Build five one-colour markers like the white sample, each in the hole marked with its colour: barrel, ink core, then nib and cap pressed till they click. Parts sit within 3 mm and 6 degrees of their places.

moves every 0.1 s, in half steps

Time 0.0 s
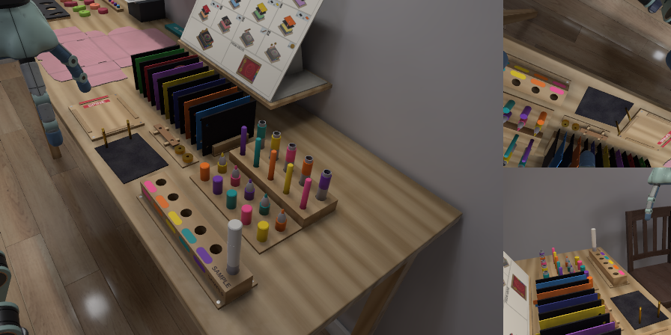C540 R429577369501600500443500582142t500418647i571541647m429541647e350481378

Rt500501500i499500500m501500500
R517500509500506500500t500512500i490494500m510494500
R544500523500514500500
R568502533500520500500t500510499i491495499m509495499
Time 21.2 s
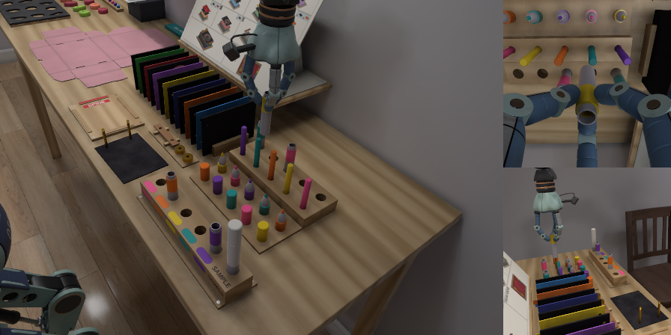C540 R512591407500600500486500599015t500484646i513508646m487508646e434500381

R426496417t500509496i488493494m510494495
R428504419t500510495i487492493m511493494
R428510419t500511495m512493493
R428518419
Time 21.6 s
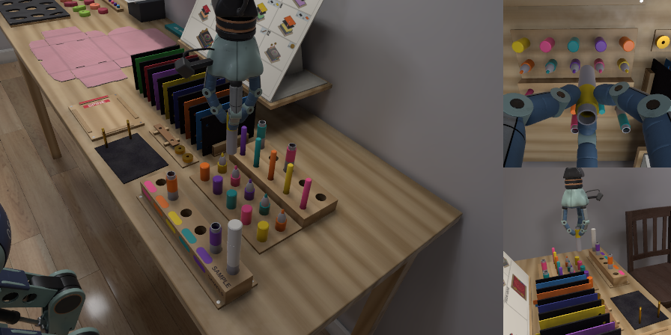C540 R496591389500600501486500599015t500485646i513508646m487508646e421488373

R430526421t500510495
R435542426
R443556436
R461566457
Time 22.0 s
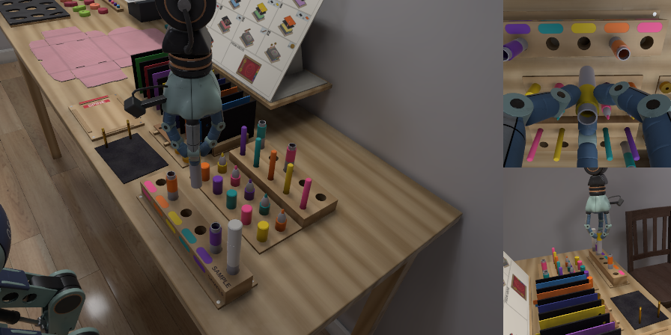C540 R482600373500600500487500599014t500485646i513507646m487508646e414484368

R480564477
R493538492i486492493m511492494
R498512498t500509496i488494494m508493495
R500500500t500507497i490494495m507494496
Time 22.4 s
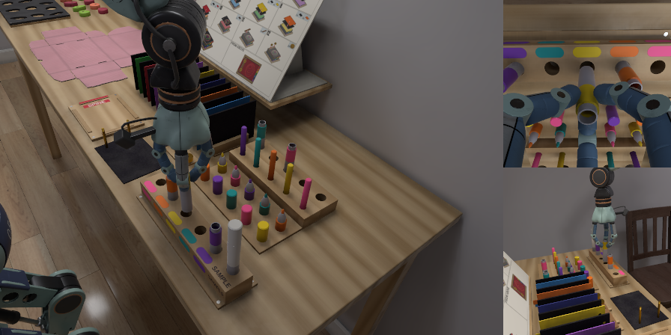C540 R479609370500600500486500599014t500485646i513508647m487508646e417486368

Ri490495495
R502500500
R502506500500500502500m507495496
R500510500500500504500
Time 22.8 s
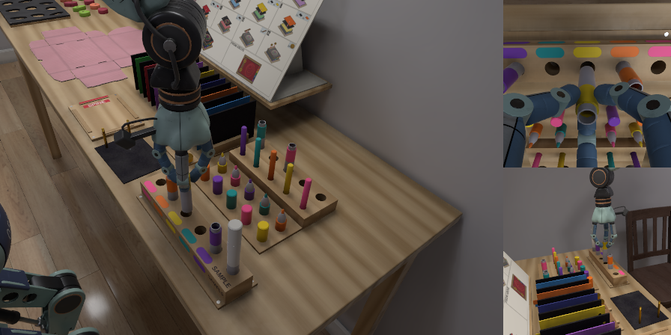C540 R479609370499600500486500599015t500485646i513508647m486507646e418486368

R500514500500500504500
R500518500
R500528500
R500536500
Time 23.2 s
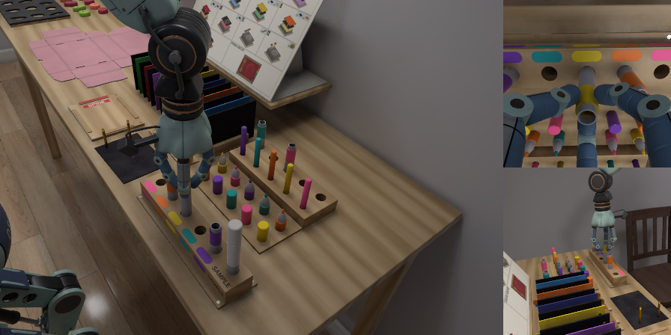C540 R479613370498600500486500599015t500485646i513508647m486508646e421488368

R500536500
R500530500i491494495
R500516500
hold
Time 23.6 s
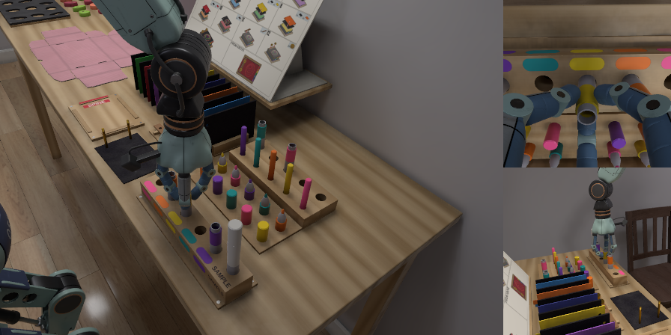C540 R479620370497600500486500599015t500485646i513508647m486508646e425491368

hold
Rt500506497i493495496m506496497
R500498500t500502499i498498499m502499499
R500496500t500499500i501501500m499501500
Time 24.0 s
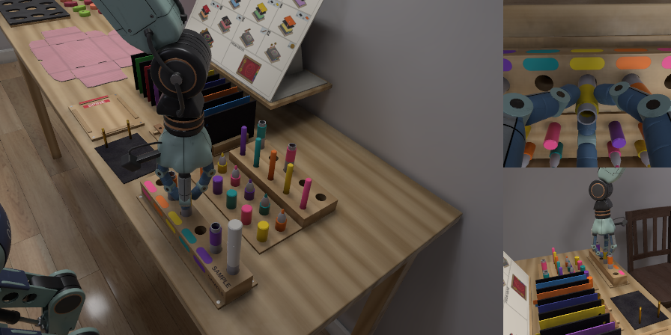C540 R480619370498600500486500599016t500484646i514508647m486508646e425490369

R500492500t500497500i502502500m497502500
R504470504t500495500i504503500m496502500
R515450511t500493500i507504499m494503500
R538454529t500495500i505503500
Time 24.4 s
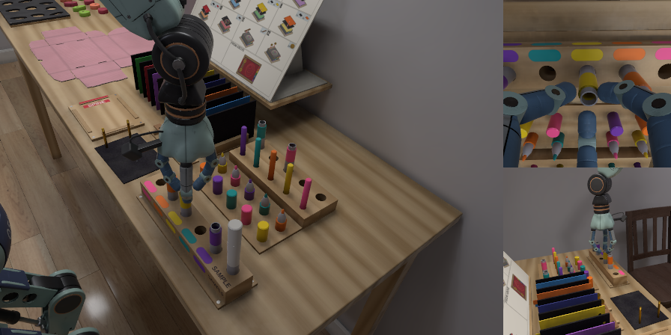C540 R481613371498600500486500599026t500479646i518511647m482510646e422488368

R563472548
R578488559500500500500i501500500
R581498563500500498500
R580500561
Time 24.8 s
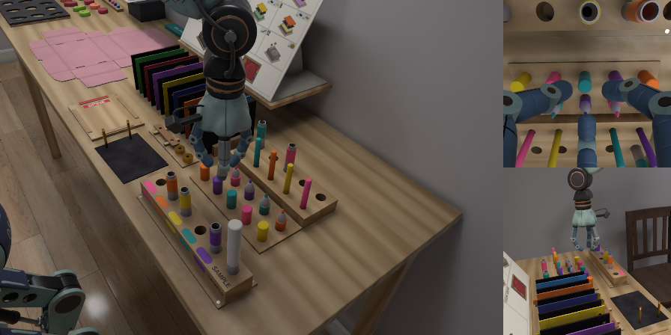C540 R496609383498600500486500599032t500476646i521512646m479512646e430494373

R578500559
R580502561
R578502561500500496500
R578502561
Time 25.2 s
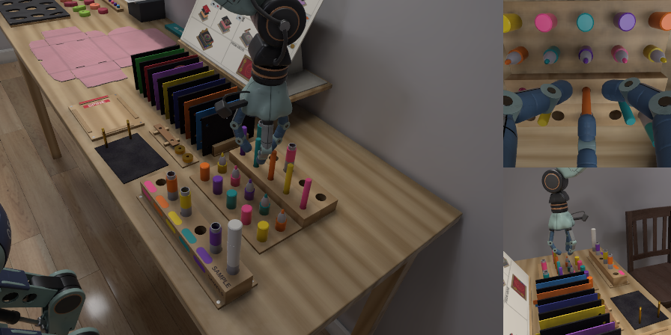C540 R513609396498600499486501599032t500476646i521512646m479512646e440505378

R576500561
R568500551502500498500
R553500538
R529500520
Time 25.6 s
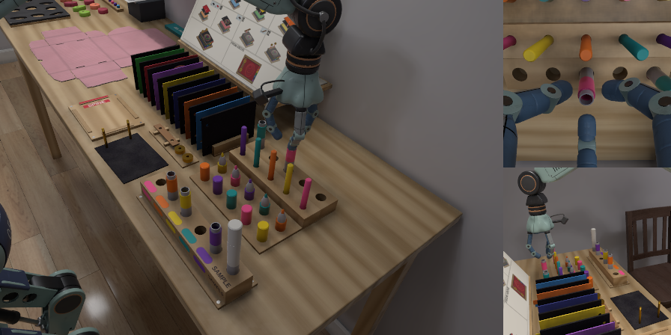C540 R528609407499600500486500599032t500476646i521512646m479512646e450519383

hold
hold
R500500500
R500502500
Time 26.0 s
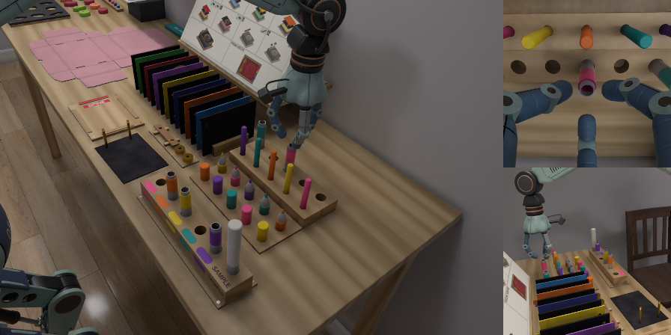C540 R529609408500600500486500599032t500476646i521512646m479512646e450520384

R500512500
R500524500
R500540500
R500548500t500505500i496498500m503498500
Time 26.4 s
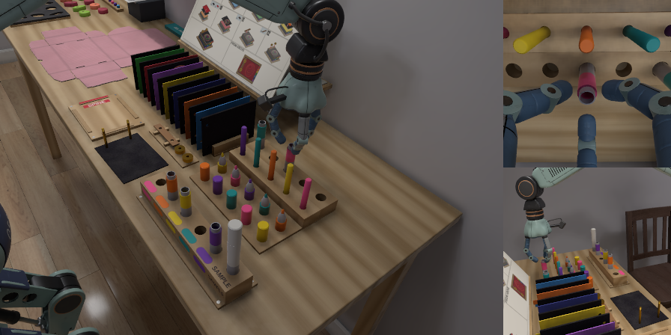C540 R529614408500600500486500599032t500476646i521512646m479512646e451522384

R500536500
R500516500i496498500m503498500
R500504500t500505500i496498500m503498500
Ri496498500m503498500
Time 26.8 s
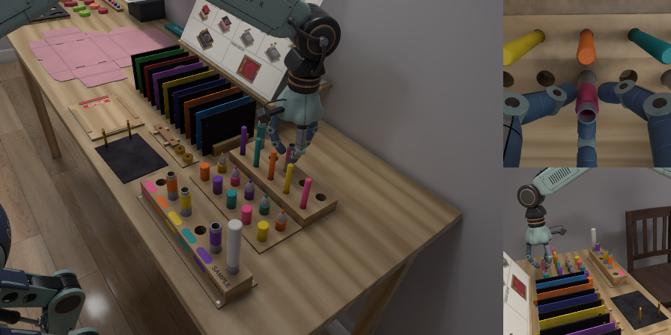C540 R529619408500600500486500599022t500482646i516510646m482510646e452524384

Rt500504500i496498500m503498500
Ri498499500m504498500
R500496500t500499500i501500500
R500480500t500503499i496497498m503499499
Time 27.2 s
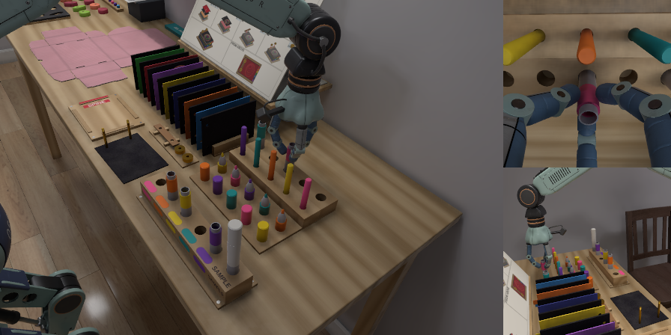C540 R529619408500600500486500599018t500484647i515509647m485508647e452524384

R500460500t500507497i491494495m507497496
R500432500t500509496i488493494m508496495
R498412498
R490402497i490495495m507495496
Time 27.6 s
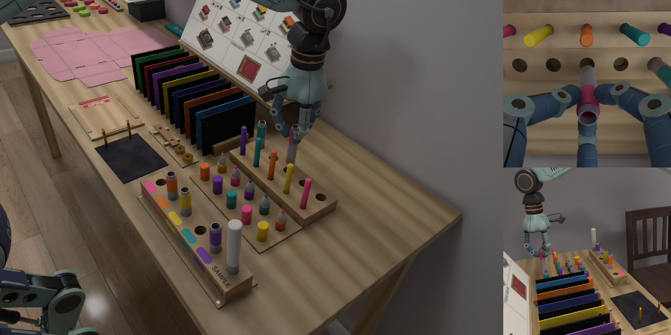C540 R529605408500600500486500599015t500485646i514508646m486508646e449518383

R474410494i490494495m508495496
R445434486i490495495m507495496
R420460477
R406480474
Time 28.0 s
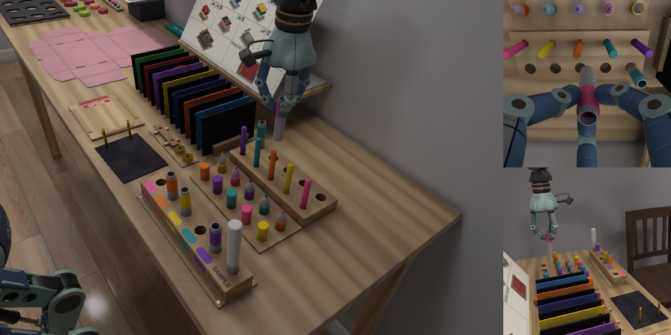C540 R518591405500600500486500599015t500486646i514508646m486508646e438504380

R400490473t500508496i489493494m510494495
R402498473t500510495i487492493m511494494
R404502473m512493494
R402508473
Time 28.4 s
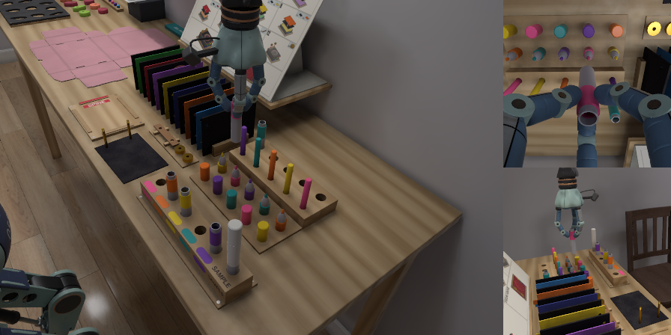C540 R497590399501600500486500599015t500486646i513508646m486508645e422490376

R402512473
R404520475
R406530474
R414544476
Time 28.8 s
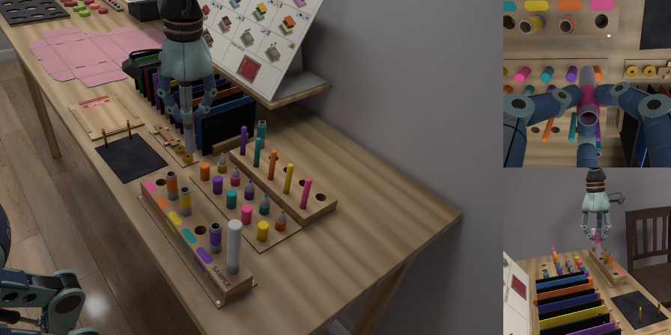C540 R476595393501600500486500599015t500486646i513508646m486508646e408482372

R426556479t500508496i489494494m509494495
R449562485t500507497i490495495m508495496
R474558494t500508496i488494494m509494495
R490536499t500507497i490494495m508495496
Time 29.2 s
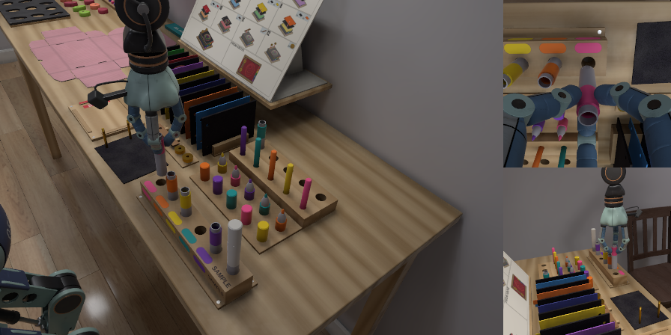C540 R464607390500600500486500599015t500486646i513508646m486508646e407482372

Ri491495495
R500500498
hold
hold
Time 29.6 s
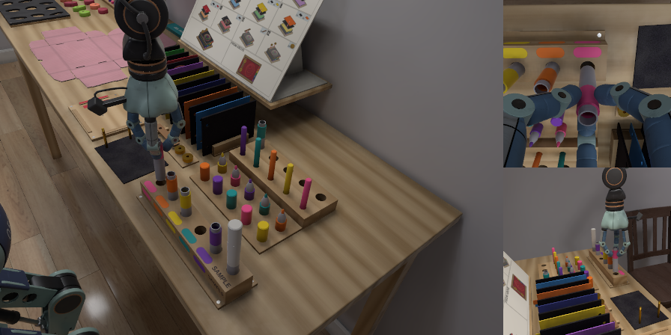C540 R464608389500600500486500599015t500486646i513508646m486508646e408482372

R500506500
R498512498
R500516498
R500518498
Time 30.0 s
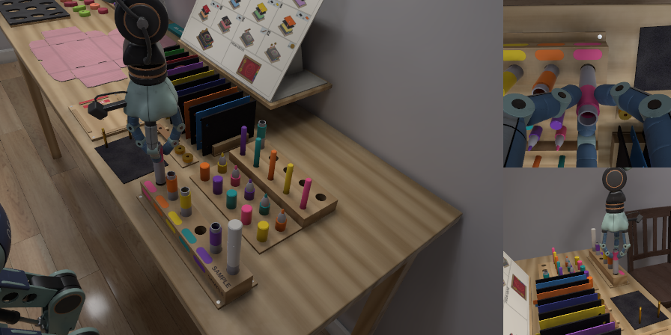C540 R464611389500600500487500599015t500486646i513508646m486508646e409483373

R500526500
R500534500
R500536500
R500530500
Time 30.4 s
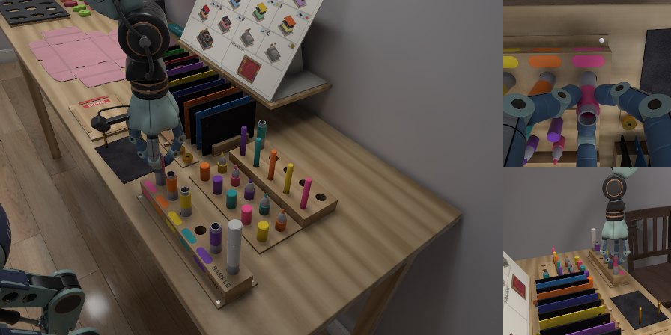C540 R464617389500600500486500599015t500486646i513508646m486508646e414485375

R500516500502500500500
hold
R500500500500500500500
hold
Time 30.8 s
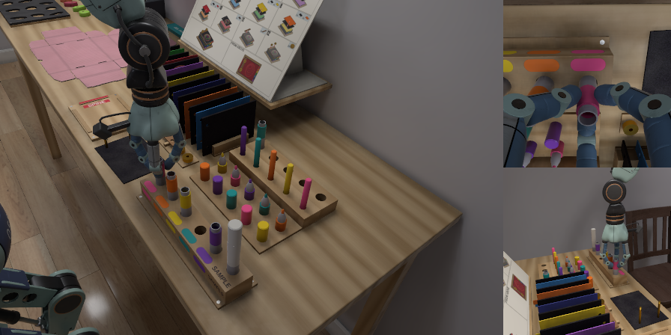C540 R464620389500600500486500599015t500486646i513508646m486508646e416486375

hold
R500498500t500505498i493496497m506497497
Rt500502499i498499499m502499499
R500496500t500499500i501501500m499500500
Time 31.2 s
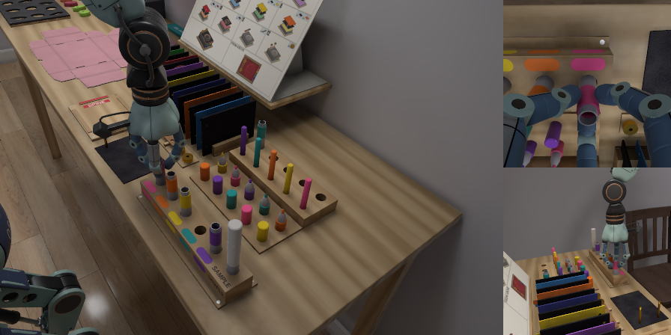C540 R464619389500600500486500599016t500485646i514509646m485508646e416486375

R502492500t500497500i503502500m497501500
R504470504t500495500i504502500m496502500
R513450511t500492500i506503500m494504500
R540454531t500494500i504502500m496503500
